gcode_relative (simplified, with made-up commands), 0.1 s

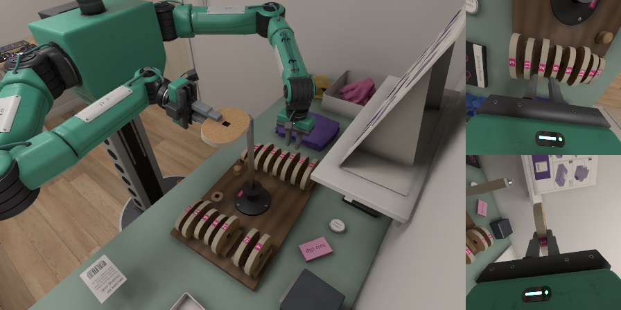R 595 -113 420, 99 0 -17, 17 1 99, 15. L 670 175 164, -1 1 -100, -100 0 1, 23. Base. Camera 931 -480 776, -46 57 -69, 82 57 -7

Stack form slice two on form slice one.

T1 G91 G1 X-1.9 Y22.2 Z-0.4 A-0.1 B-1.8 C0.0 S8.0
